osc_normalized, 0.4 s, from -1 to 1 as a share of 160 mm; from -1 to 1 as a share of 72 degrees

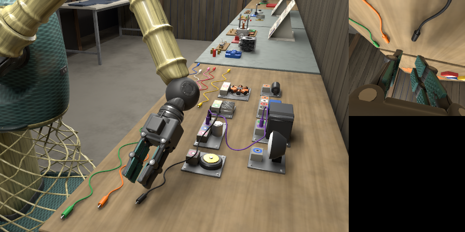R 624 -588 76, -36 -73 -58, 90 -44 0, 30. Base. Camera 755 -1140 501, -8 89 -44, 100 10 0

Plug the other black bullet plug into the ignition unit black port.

[0.011, 0.015, -0.083, 0.000, 0.001, 0.006, 0.61, 0.000, 0.000, 0.000]
